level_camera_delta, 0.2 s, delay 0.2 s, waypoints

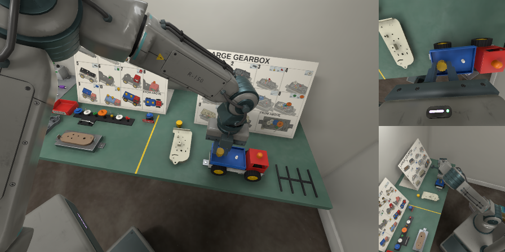R 122 458 303, 0 100 0, 98 0 -18, 24. Camera 550, 3 75 66, 100 -5 0

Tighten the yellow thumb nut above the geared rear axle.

R500499501500501500513
